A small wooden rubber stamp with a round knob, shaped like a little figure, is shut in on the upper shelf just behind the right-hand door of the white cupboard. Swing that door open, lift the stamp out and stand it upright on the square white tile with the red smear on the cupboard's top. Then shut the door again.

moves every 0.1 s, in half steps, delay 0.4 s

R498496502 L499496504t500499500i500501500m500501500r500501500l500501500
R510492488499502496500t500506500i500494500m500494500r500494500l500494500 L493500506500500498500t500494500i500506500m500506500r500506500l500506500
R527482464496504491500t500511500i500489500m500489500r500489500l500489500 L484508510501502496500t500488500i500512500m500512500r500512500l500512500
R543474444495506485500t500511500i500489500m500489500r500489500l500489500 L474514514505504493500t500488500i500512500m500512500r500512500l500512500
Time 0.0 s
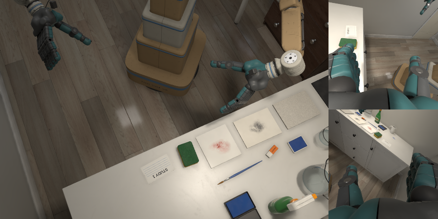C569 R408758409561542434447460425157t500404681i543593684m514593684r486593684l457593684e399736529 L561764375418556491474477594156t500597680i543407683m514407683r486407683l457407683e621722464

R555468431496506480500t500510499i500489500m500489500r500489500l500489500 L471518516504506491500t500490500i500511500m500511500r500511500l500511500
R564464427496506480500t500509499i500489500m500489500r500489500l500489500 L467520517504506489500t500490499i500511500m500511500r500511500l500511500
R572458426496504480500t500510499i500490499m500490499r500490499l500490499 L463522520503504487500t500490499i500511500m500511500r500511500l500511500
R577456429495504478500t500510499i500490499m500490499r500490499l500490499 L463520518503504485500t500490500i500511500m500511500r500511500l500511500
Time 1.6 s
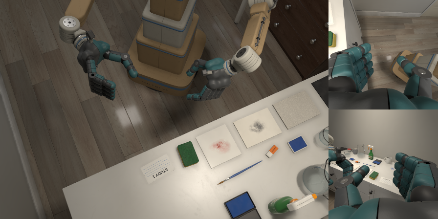C569 R467729361570507429430489429072t500445681i543543684m514543684r486543684l457543684e433731491 L536780384443582499470480593072t500554681i543457684m514457684r486457684l457457684e601736463

R564468495503498493500t500503499i500496499m500496499r500496499l500496499 L480492500496496493500t500498499i500502499m500502499r500502499l500502499
R541476500503498495500t500511497i500494499m500494499r500494499l500494499 L488492500497496495500t500496499i500502499m500502499r500502499l500502499
R517488503t500502500i500499500m500499500r500499500l500499500 L493494504t500489497i500504499m500504499r500504499l500504499
R501494506t500509499i500498500m500498500r500498500l500498500 Lt500498500i500499500m500499500r500499500l500499500
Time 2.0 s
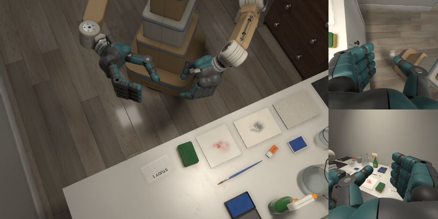C569 R487720354573501431431497427052t500457681i543534684m514534684r486534684l457534684e444726484 L529781384452587494465486593053t500543681i543463684m514463684r486463684l457463684e593740463

Rt500501501i500502501m500502501r500502501l500502501
Li500498501m500498501r500498501l500498501
Ri500502500m500502500r500502500l500502500 L500496502
hold
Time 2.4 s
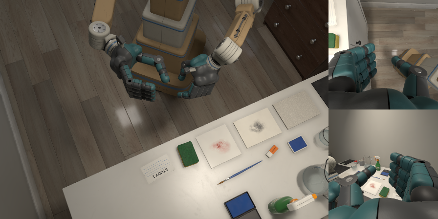C569 R495717353574500432432500426041t500464680i543530683m514530683r486530683l457530683e449724481 L527780383455589492462489592044t500537679i543467683m514467683r486467683l457467683e589741463

L499494504
hold
hold
hold
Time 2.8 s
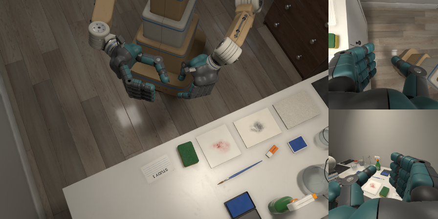C569 R495717353574500432432500426041t500465680i543532684m514532684r486532684l457532684e449724482 L527780383454589492462489592047t500538680i543465684m514465684r486465684l457465684e589741463

R499498506 L499498504
R499504506e498496490 L499504504e494504489
R499514506e498506490 L498514502e494514489
R501524504e498516490 L498524502e494524489
R501530504e498524490 L498532502500500500500e494532489
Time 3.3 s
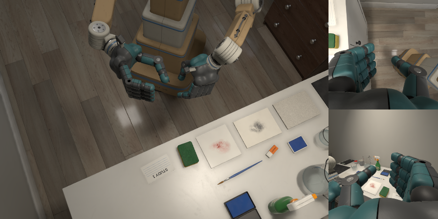C569 R495717353574500432432500426042t500465680i543532683m514532683r486532683l457532683e449724482 L527780383454589492462489592048t500538680i543465684m514465684r486465684l457465684e589741463

R499538504e498530490 L501540504e494538491
R499546506e498532492 L501546504e492540493
R499546506e498532492 L498546502e492540493
R499540506e498532490 L498540502e492538491
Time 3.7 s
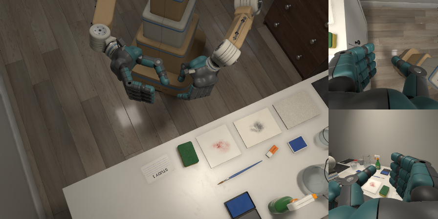C569 R495722353574500432432500426042t500465680i543532683m514532683r486532683l457532683e449728481 L527785383454589492462489592048t500538680i543465684m514465684r486465684l457465684e589745463

R499538506e496532491 L499540504e494538491
R499534506e496530491 L499536504e494538491
R499536504e498530490 L499536504e494538491
R499538504e498532490 L500536502e494538491
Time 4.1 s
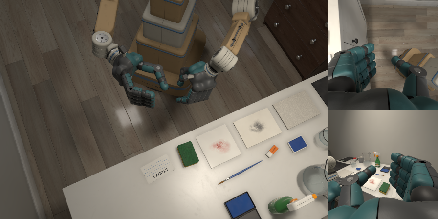C569 R495733353574500432432500426042t500465680i543532683m514532683r486532683l457532683e449737482 L527796383454589492462489592048t500538680i543465684m514465684r486465684l457465684e589754463

R499536504e496532491 L500536502e494538489
R499538506e498534490 L498538502e494538491
R499536506e498532490 L498538502e494538491
R499538506e498534490 L498540502e494538491
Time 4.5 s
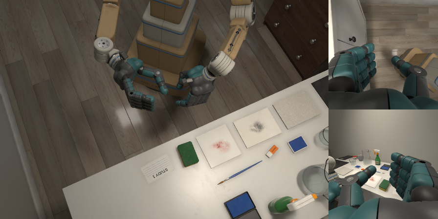C569 R495742353574500432432500426042t500465680i543532683m514532683r486532683l457532683e449746481 L527805384454589492462489592048t500538680i543465684m514465684r486465684l457465684e589763463

R499536504e498534490 L500536502e496538491
R499538504e498534490 L501538504e496540491
R499534504e498534490 L499536504e496540491
R499536504e498536490 L498538502e494540491
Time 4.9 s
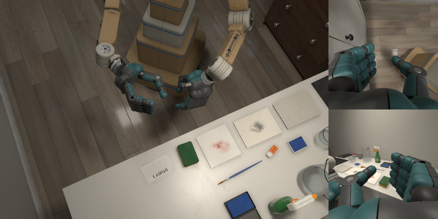C569 R495751353574500432432500426042t500465680i543532683m514532683r486532683l457532683e449756481 L527814384454589492462489592048t500538680i543465684m514465684r486465684l457465684e589772463

R499536504e498536490 L498536502500500500500e496538489
R499538506e498538492 L498538502e496540491
R501538506e498538492 L498540502e496540491
R501536504e498536490 L500538502e496540491
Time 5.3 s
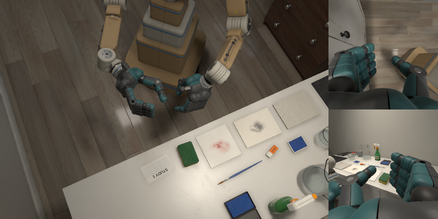C569 R495760353574500432432500426042t500465680i543532683m514532683r486532683l457532683e449766481 L527823384454589492462489592048t500538680i543465684m514465684r486465684l457465684e589782463

R499538504e498536490 L501538504e496540493
R499536504e496536493 L499536504e496540493
R499538504e498538492 L498538502e496540491
R499534504e498538490 L498536502e496540491
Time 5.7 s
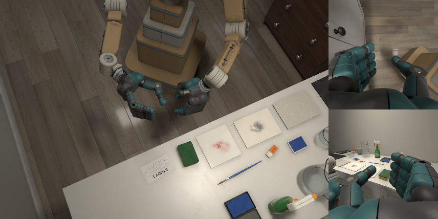C569 R495769353574500432432500426042t500465680i543532683m514532683r486532683l457532683e449776481 L527832384454589493462488592048t500538680i543465684m514465684r486465684l457465684e590791462

R499530504e498538490 L500532502e498538490
R499522504e498536490 L500524502e499536488
R501514506e498526490 L500514502e499526488
Re498508492 L498504502e496512491
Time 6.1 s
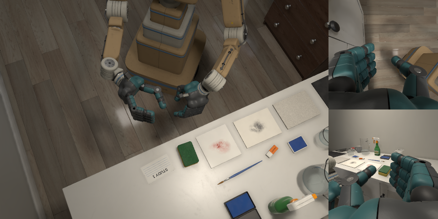C569 R495778353573501432432500427042t500465680i543532683m514532683r486532683l457532683e449786481 L527841384455589492462489592048t500538680i543465684m514465684r486465684l457465684e590800462

hold
hold
hold
hold
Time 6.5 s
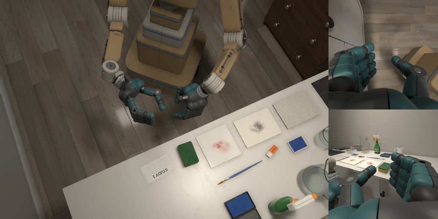C569 R495784353573501432432500427042t500465680i543532683m514532683r486532683l457532683e449795481 L527846384455589492462489592048t500538680i543465684m514465684r486465684l457465684e592808461

hold
R499500504 L498500502
R499506504e496502493 L498506502e494508493
R498516502e496514493 L500516502e496518493
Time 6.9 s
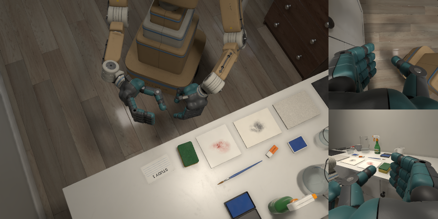C569 R495783353574500432432500426042t500465680i543532683m514532683r486532683l457532683e449796481 L527846384454589492462489592048t500538680i543465684m514465684r486465684l457465684e592808461

R498526502e496524493 L500524502e496528493
R499532504e496534493 L500532502e496534493
R499540504e498540492 L498540502e496540493
R499548504e498544492 L498548502e495544495
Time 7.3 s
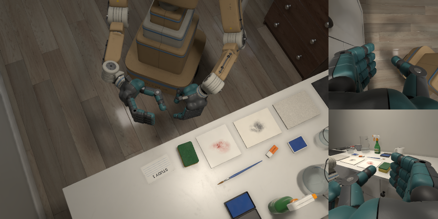C569 R495785354574500432432500426042t500465680i543532683m514532683r486532683l457532683e449796481 L527848384454589492462488592048t500538680i543465684m514465684r486465684l457465684e592809461

R501548504e498542492 L500548502e497544495
R501544504e498542492 L501544504e497542495
R501538504e498542492 L501540504e498542492
R499536504e496542491 L500538502e498542490
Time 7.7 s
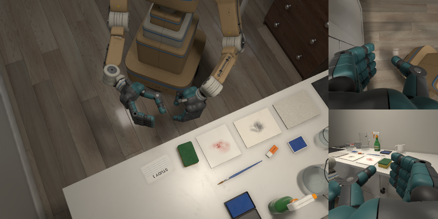C569 R494794353573501432432500427042t500465680i543532683m514532683r486532683l457532683e449805480 L527857384455589493462488592048t500538680i543465684m514465684r486465684l457465684e592817461

R498540502e496542491 L500538502500500500500e498542490
R498538502e496542491 L498536502e498540488
R499536504e498544492 L498538502e498542490
R499534504e498544492 L498536502500500500500e498540490
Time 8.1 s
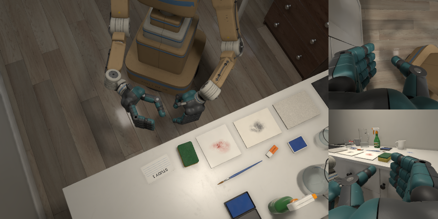C569 R495804353574500432432500426042t500465680i543532683m514532683r486532683l457532683e449816480 L527867384455589493462488592048t500538680i543465684m514465684r486465684l457465684e593826461

R501536504e498542490 L498536502e500540490
R500538502e498542490 L500538502e500540490
R500538502e498544490 L500538502e500540490
R498538502e496546493 L500538502e500542490
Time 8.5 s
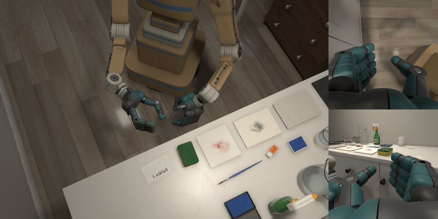C569 R494813353573501432432500427042t500465680i543532683m514532683r486532683l457532683e449827480 L527876384455589493462488592048t500538680i543465684m514465684r486465684l457465684e594835460

R499536504e496546493 L500536502500500500500e500540490
R499538504e496546493 L500538502e500542490
R500536502e498546492 L498538500e500542490
R500538502e498546490 L498538502e502542491
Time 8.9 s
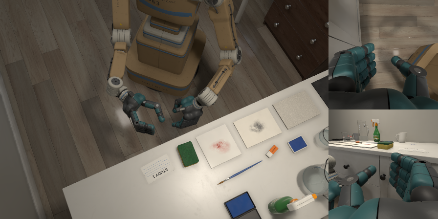C569 R495822353574500432432500426042t500465680i543532683m514532683r486532683l457532683e449837479 L527885384455589493462488592048t500538680i543465684m514465684r486465684l457465684e596844459

R499536504e496546493 L500536502e502540491
R499536504e496546493 L500538502e502540491
R498536502e498546492 L498538502e502542491
R500536502e498546490 L500536502e504540489
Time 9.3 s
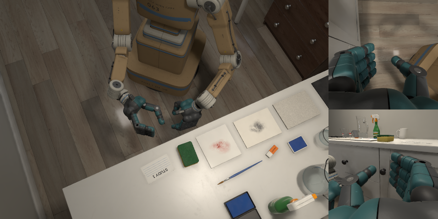C569 R495832353573501432432500427042t500465680i543532683m514532683r486532683l457532683e449849479 L527894384455589493462488592048t500538680i543465684m514465684r486465684l457465684e597853458

R501536504e498546490 L500536500e504540489
R501534504e498546492 L498534500e504540489
R498530502e498546490 L498530500e506538489
R500522502e498544488 L500524500498500500500e509534486
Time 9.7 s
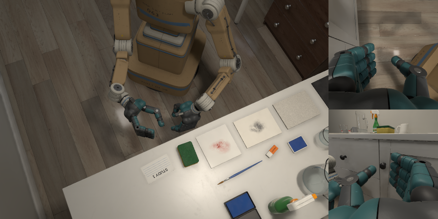C569 R494841353573501432432500427042t500465680i543532683m514532683r486532683l457532683e449860478 L527903384455589493462488592048t500538680i543465684m514465684r486465684l457465684e599862457

R501514504e496534489 L500516500e508526488
R501504504e496518493 L500506500e500516492
R499494504
hold
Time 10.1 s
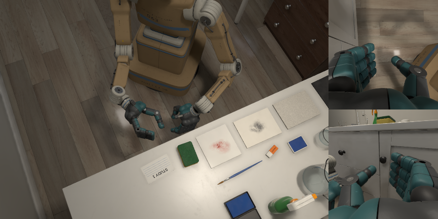C569 R495849353573501432432500427042t500465680i543532683m514532683r486532683l457532683e449871478 L527911384455589493462488592048t500538680i543465684m514465684r486465684l457465684e601870455

hold
hold
hold
R516498488
